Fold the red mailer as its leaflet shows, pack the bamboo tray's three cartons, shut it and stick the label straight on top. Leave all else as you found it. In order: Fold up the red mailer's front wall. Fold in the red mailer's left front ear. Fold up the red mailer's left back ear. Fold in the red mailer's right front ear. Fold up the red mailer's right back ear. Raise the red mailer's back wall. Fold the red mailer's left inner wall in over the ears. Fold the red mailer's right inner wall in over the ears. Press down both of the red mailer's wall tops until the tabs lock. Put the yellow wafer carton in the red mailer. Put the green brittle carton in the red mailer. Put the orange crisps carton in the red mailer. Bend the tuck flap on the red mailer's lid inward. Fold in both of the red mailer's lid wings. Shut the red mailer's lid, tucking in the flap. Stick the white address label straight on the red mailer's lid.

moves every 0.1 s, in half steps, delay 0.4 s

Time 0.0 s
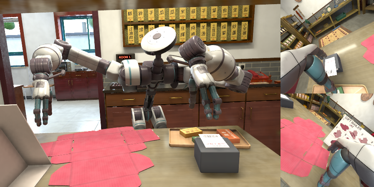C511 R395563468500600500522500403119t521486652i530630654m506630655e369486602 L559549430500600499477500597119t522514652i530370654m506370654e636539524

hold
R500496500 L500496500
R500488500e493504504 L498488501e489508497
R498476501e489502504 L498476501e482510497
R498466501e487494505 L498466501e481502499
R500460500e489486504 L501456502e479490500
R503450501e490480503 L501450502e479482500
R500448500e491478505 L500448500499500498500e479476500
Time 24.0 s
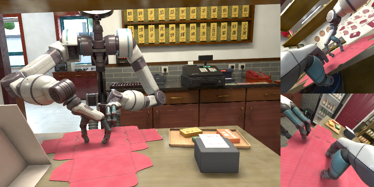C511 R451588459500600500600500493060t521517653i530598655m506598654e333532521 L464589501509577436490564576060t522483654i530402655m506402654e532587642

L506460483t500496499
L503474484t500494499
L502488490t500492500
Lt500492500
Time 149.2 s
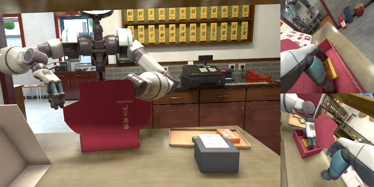C511 R407550468509599489565486426066t521515653i530601655m506601655e283501547 L469583461501599486599500512106t521506653i530379655m506379655e546543565

L566466516e540476523
L594478517e552478537
L607486518e553482541
L600494519
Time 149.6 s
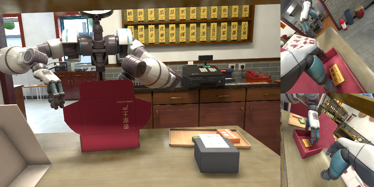C511 R407550468509599489565486426066t521515653i530601655m506601655e283501547 L469563463501599486599500511113t521508653i530375655m506375655e549537563

L595492513
L594490511
L593494513
L595496513
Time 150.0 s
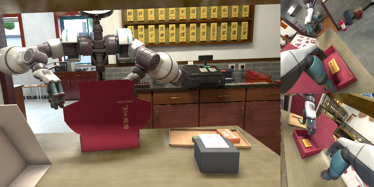C511 R407550468509599489565486426066t521515653i530601655m506601655e283500547 L486558466501599486599500512113t521509653i530375655m506375655e559533569

L593498513
L592500511e527480526
L593502505e525478519
L593500495
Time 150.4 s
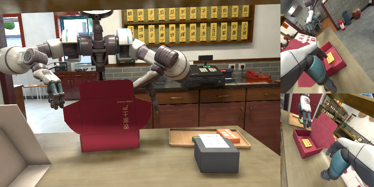C511 R407550468509599489565486426066t521515653i530601655m506601655e283501547 L506556469501599486599501511113t521509653i530375655m506375655e567530577

L594504479
L596504461500502500500
L592506448
L587508444
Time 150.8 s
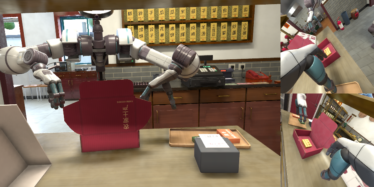C511 R407550468509599489565486426066t521515653i530601655m506601655e283500547 L524556471501599486599501511113t521509653i530375655m506375655e573526583

L580510449
L573510454
L565516462
L557520469
